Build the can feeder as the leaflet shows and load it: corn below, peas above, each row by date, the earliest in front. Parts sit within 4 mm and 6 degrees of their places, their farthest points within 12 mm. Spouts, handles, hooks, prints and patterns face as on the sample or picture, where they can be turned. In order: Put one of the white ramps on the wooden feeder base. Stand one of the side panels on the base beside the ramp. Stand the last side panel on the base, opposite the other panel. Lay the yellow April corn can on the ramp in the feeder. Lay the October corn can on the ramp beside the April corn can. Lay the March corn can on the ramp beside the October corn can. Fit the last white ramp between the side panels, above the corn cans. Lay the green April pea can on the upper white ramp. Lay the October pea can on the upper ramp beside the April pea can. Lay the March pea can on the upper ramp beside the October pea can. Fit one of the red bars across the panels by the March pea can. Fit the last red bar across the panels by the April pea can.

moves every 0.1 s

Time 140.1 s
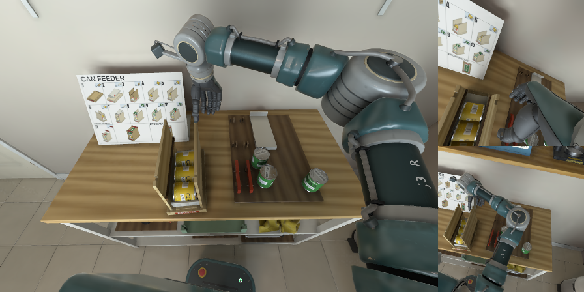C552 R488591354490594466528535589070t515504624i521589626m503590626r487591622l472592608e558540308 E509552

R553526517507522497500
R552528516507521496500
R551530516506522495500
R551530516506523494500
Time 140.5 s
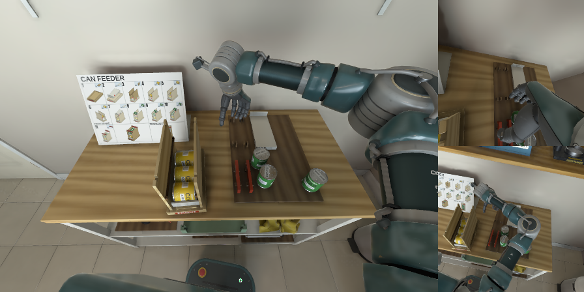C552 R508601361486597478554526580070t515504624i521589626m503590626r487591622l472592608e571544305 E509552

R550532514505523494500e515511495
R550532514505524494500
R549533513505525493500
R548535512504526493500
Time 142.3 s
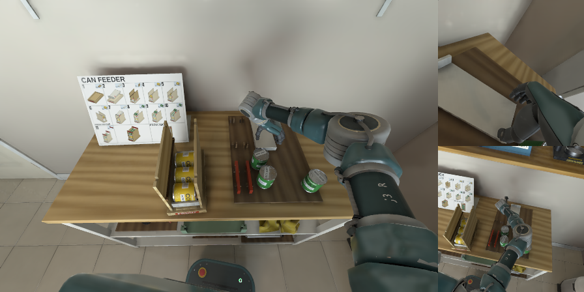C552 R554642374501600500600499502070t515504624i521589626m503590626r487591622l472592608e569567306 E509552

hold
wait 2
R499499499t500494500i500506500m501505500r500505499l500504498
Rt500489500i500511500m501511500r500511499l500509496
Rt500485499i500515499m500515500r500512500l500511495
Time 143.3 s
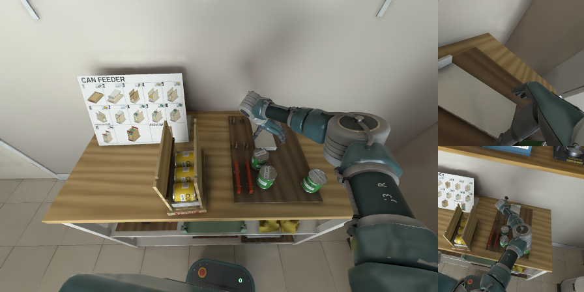C552 R554642374501600500600499502096t515487623i521606624m504608625r487608621l472606601e569567306 E509552

R498506500
R498513500
R498519500
R499519499
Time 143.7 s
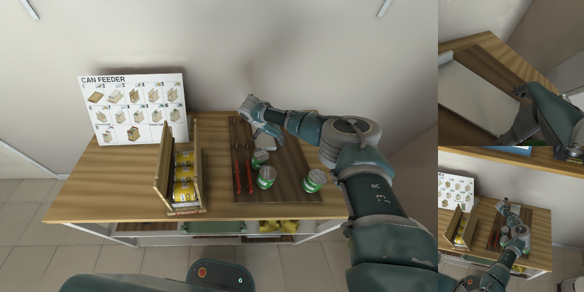C552 R553647375501600500600499502096t515486622i521606624m504608625r487609621l472606601e567571306 E509552

R499513499
R499507498500501500500
hold
R499500499500500500500
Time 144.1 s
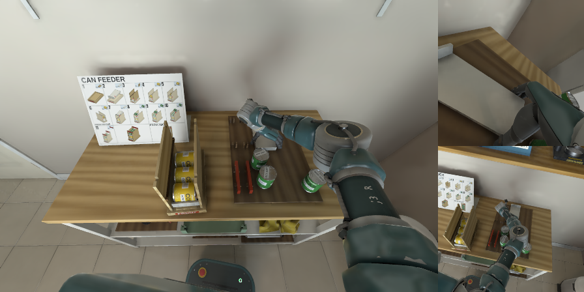C552 R553651375501600500600499502096t515486622i521606624m504608625r487609621l472606601e565573306 E509552

R499499499
hold
Rt500505502i500495502m500495501r500495501l500495503
hold
Ri500497500m500495500
Rt500499500i500502500m500496500r500494500l500496502
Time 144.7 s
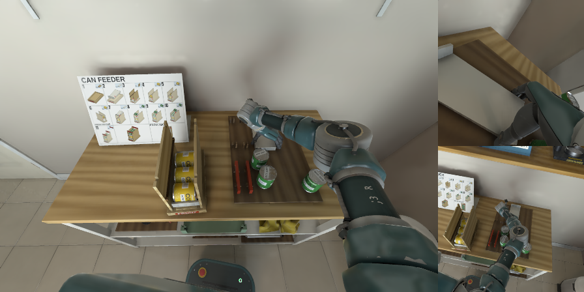C552 R553651375501600500600499502096t515489623i521602626m504604626r487604621l472602604e565573306 E509552

Rm500495500l500496502
Rt500499500m500495500r500495500
Rm500495500r500495500
Rt500501500i500498501m499500500l500498501
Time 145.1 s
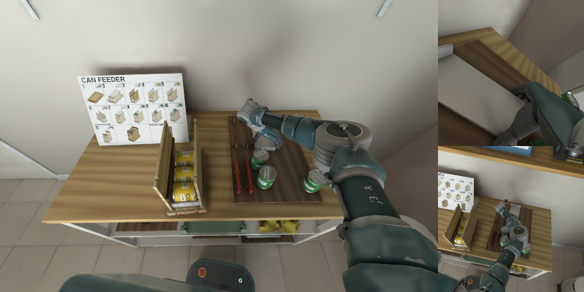C552 R553651374501600500600499502096t515487623i521603625m504597625r487597621l472597606e565573306 E509552

Rt500511503i500493502m500499500
Rt500520504i500488502m500496500r500497501
Rt500527504i500486502m500494500r500496501
Rt500525504i500489502m500493500
R499498499t500527504i500487501m500490500l500497501
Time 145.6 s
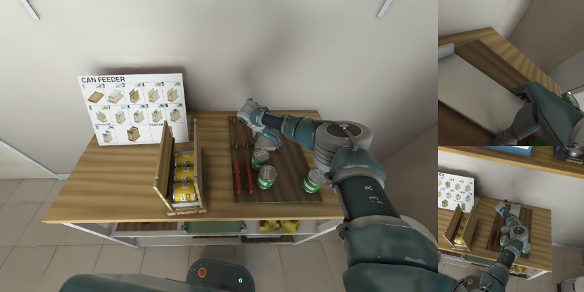C552 R553651374501600500600499502091t516492624i521598626m504598625r487597622l472596607e566573306 E509552

R499496500i500486501
R499493500
R499488499
R499482499
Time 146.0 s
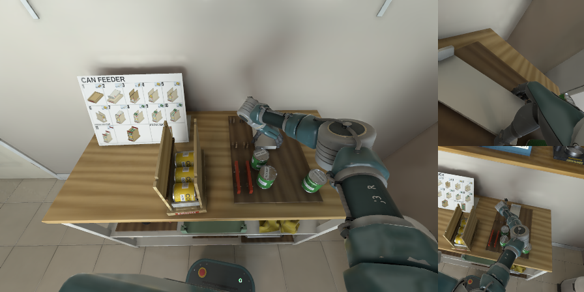C552 R553648374501600499600499502091t516491624i521597626m504597625r487597622l472593608e566572305 E509552

R499476499
R498470499501498500500e507482501
R496465500501494500500t499526503e510477500
R493463500500488500500
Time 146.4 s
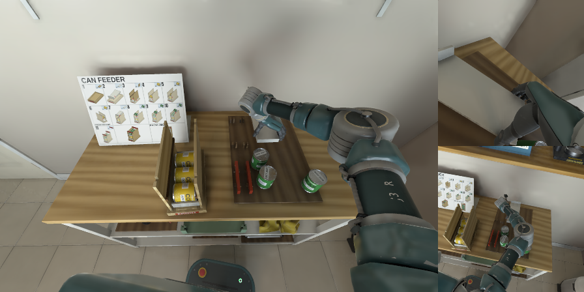C552 R552635375501600500600499508091t516491624i521597626m504597625r487597622l472593608e570564305 E509552

R487462500500480500500
R482460502500473500500
R475461502500468500500
R469462502500465500500e511474494
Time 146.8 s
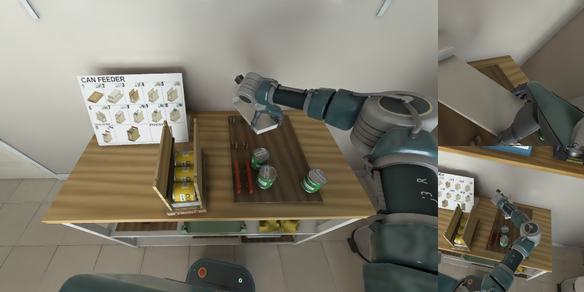C552 R546621375501600499591499542091t516492624i521597626m504597625r487597622l472593608e576554303 E509552

R466463502501464500500e508474495
R464464502501464500500
R463465502501465500500t498525503r501495500
R463465502501465500500
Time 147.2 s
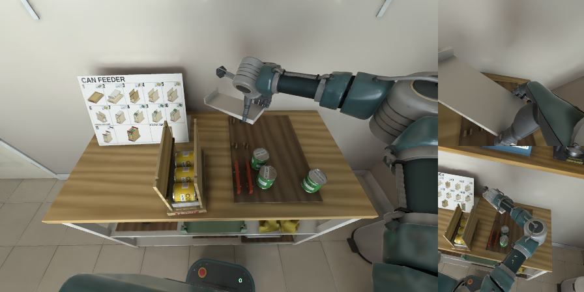C552 R529604377502600500551499586091t516492624i521597626m504597625r487597621l472593608e579545301 E509552

R463467501501464500500e503486496
R463470499501464501500e502489497
R463473498501464501500e501492498
R463477497501464501500
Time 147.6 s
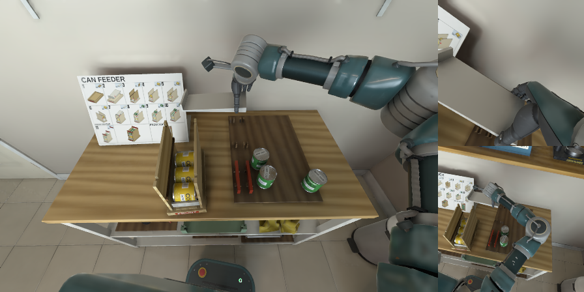C552 R514592377502600502500498600091t515491624i521597626m504597625r488597621l472593608e580539300 E509552

R463481496501464501500
R462486495501464501500
R462490494501465501500
R462494492502465501500
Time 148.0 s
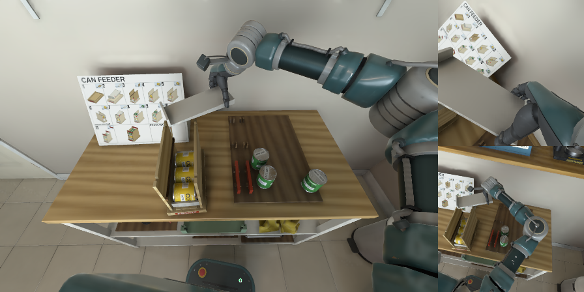C552 R500587375500600503455498589091t515491624i521597626m504597625r488597621l472593608e577541302 E509552

R463496491502464502500
R463498491501464502500e482518510
R463499491501464502500i499487501m501490500r500494501e476518511
R462500490501464502500e468519513
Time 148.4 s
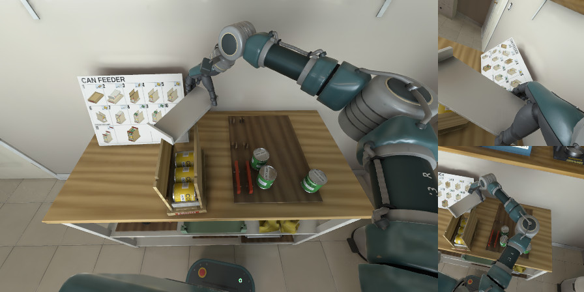C552 R482587371496600503412495548091t515491624i521597626m504597625r487597621l472593608e570548306 E509552

R462501489501464502500e464520514
R465501489501466503500e459517512
R469502490500470502500e458512509
R476502492500477502500e463506506
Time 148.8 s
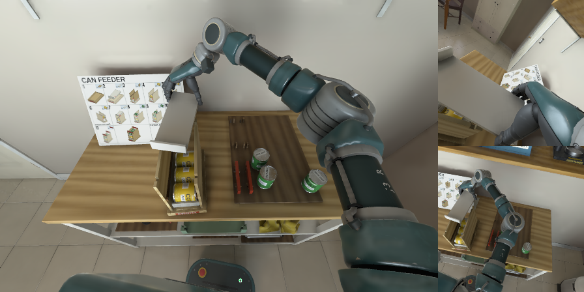C552 R469587368492600501401492507091t515491624i521597626m504597625r487597621l472593608e554554311 E509552

R483501494500484501500e472501503
R491499496500491501500e483498502
Re492499501
hold
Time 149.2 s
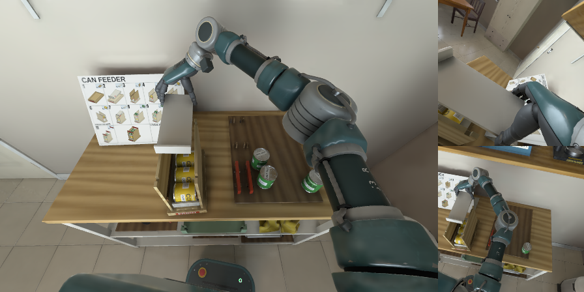C552 R465588366490600499401490491091t515491624i521597626m504597625r487597621l472593608e547555311 E509552

hold
Rt500525504
hold
R499500498
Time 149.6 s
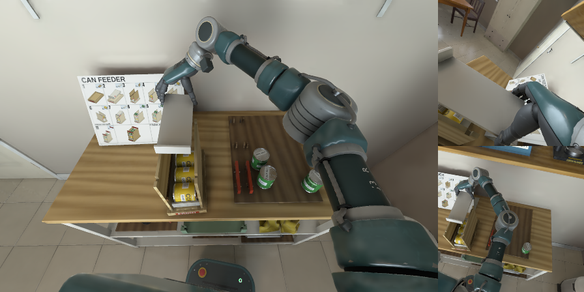C552 R464587366490600499401490492091t515490624i521596626m504597625r487597621l472593608e547554311 E509552

R500500498
hold
hold
hold
R498502498500499499500
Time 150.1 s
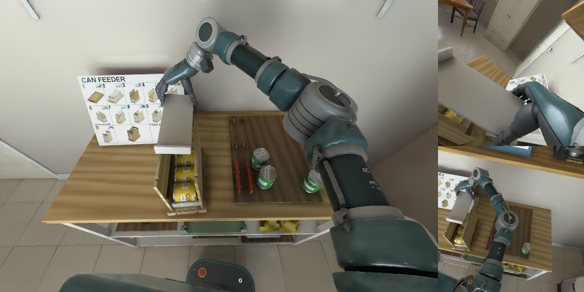C552 R465588366490600499401490492091t515490624i521596626m504597625r487597621l472593608e547555311 E509552

R497506497
R496510497500498498500
R497512497500498498500
R497512498e496495501
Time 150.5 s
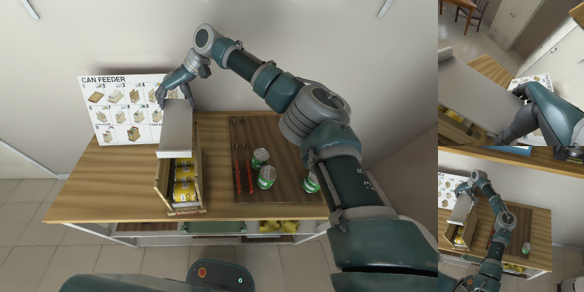C552 R463593366493600499401493489091t515490624i521596626m504597625r487596621l472593608e545556312 E509552

R499510498500500499500
R502505499
R503504498
R502504499500500498500
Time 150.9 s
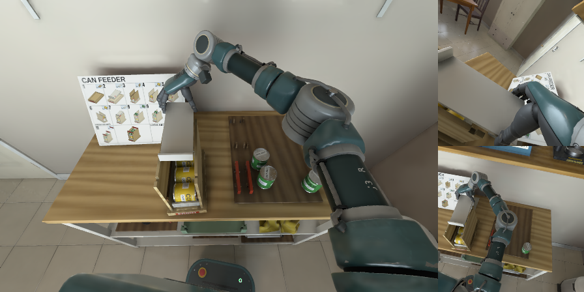C552 R464596366494600500401494489091t515490624i521596626m504597625r487596621l472593608e546555311 E509552

R500504499500500495500
R498507498500500493500
R497511498500500493500
R497518498501500495500
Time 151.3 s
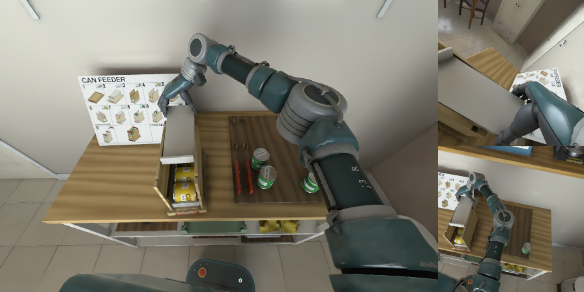C552 R464600366503600501401503489091t515490624i521596626m504597625r487596621l472593608e543555312 E509552

R498524498
R500527498
R500528498
R500526498t500525504m500491501
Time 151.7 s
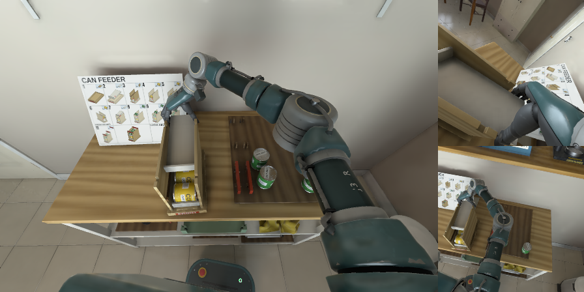C552 R464612366504600501401504489091t515490624i521596626m504597625r487596621l472593608e542561311 E509552

R499524498e495511500
R499518498
R499511499
R500507499
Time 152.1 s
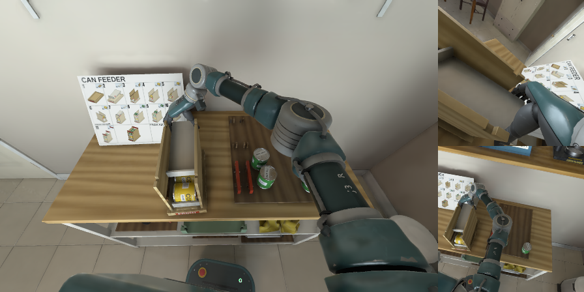C552 R464619366503600501401504489091t516490624i521596626m504597626r487596621l472593608e542564311 E509552

R500505499
R500502498499500499500
hold
hold
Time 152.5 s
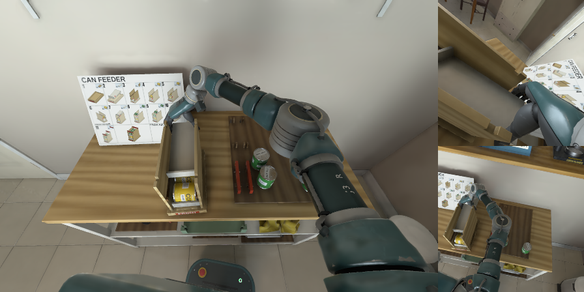C552 R464620366504600501401504489092t516490624i521597626m504597626r487596621l472593608e541565311 E509552

hold
Rt499512503i500494501m500496500r500498500
Rt499500500i500499500m500499500r500500501
Rt500499500i500501500m500501500r500501500l500501500
Rt500499500i500502500m500502500r500502500
Rt500499500i500502500m500503500r500503500l500502499
Rt500498499i500503500m500503500r500503500l500503499
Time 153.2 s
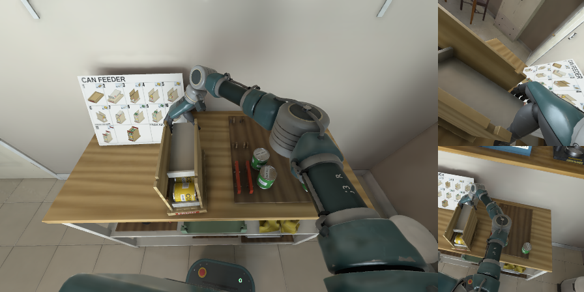C552 R464620366504600500401504489096t516488623i521599625m504598626r487598622l472594607e541565311 E509552

Rt500493496i500509497m500510498r500511498l500508496
Rt500496498i500509497l499512494
Rt500499499l500510494
hold
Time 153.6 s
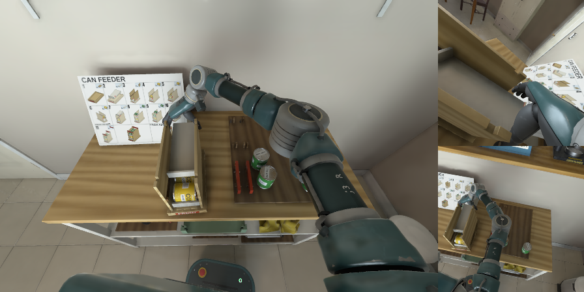C552 R464620366504600500401504489096t516484621i521608623m504608624r487609620l472603603e541565311 E509552

Rm500501500l500504498
hold
Rl499504498
hold
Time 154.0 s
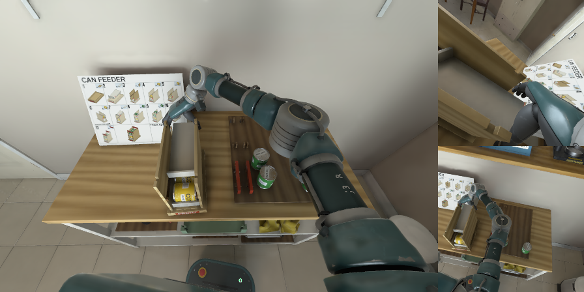C552 R464620366504600500401504489096t516485621i521609622m504609624r487609620l472607600e541565311 E509552

hold
R500495499l499501499
R499489500500501501500
R493483501500503502500l499503498
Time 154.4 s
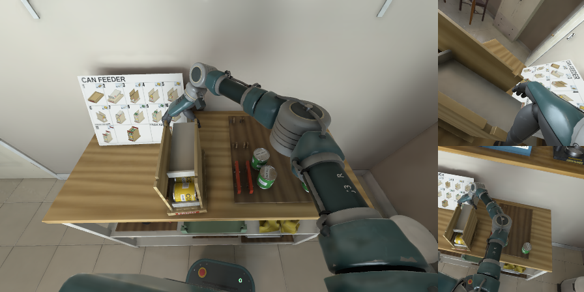C552 R464618366504600500401504489096t516485621i521609622m504609624r487609620l472605601e541564311 E509552

R485480501500507501500
R479483500500515499500
R480489499500522497500l500501499e498484500
R489495497499529496500
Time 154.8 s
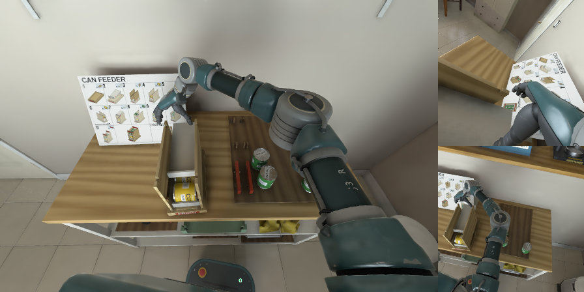C552 R456611366506600499401506515096t516485621i521609622m504609624r487609620l472607601e539559312 E509552

R499498497498534494500l500501499e509484501
R505500497498536493500l499503498e507493501
R507499498498536491500e500499500
R509499498498536488500e491500500
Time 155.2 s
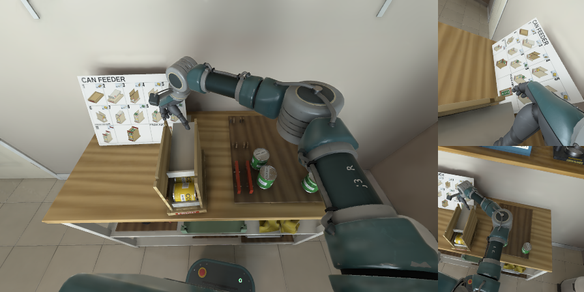C552 R459611366515598491424517562096t516485621i521609622m504609624r487609620l472607600e542554312 E509552

R511499498498535485500e483496499
R513498498498534484500e477497499
R514499498498532483500e471496498
R512503497498526485500e473502497
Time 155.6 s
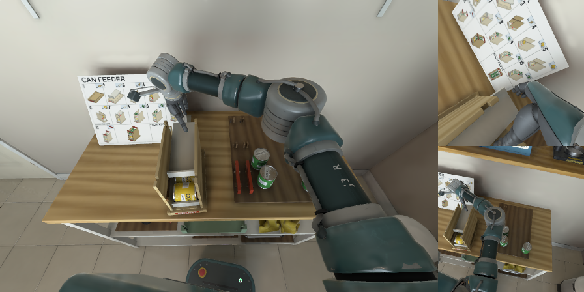C552 R465610365530593479467531589096t516485621i521609622m503609624r487609620l472608600e533552312 E509552

R509507497499518489500l500501499e480509498
R506511495499510494500e489510499
R503510493l500502499e498507500
R501507489500501499500
